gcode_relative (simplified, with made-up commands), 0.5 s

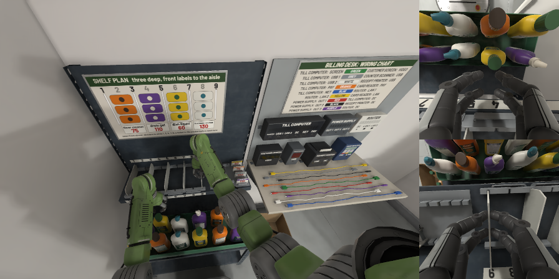R 606 -12 1008, 4 1 -100, 1 100 2, 0, tips 18 -6 146, 18 6 146, -18 7 146, -18 -6 146. L 484 234 911, 6 0 -100, 0 100 0, 20, tips 19 18 147, 18 -18 147, -18 -17 146, -18 18 146. Base. Camera 118 -8 1692, 75 -8 -65, -11 -99 0

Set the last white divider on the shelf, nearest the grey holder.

T1 G91 G1 X-0.4 Y-0.2 Z-19.3 A0.0 B0.7 C0.0 S0.0
T1 M100 (middle) 0.0 -0.6 -1.6
T1 M100 (ring) 0.0 -1.0 1.3
T2 G91 G1 X0.0 Y0.0 Z0.0 A0.0 B0.0 C0.0 S19.7
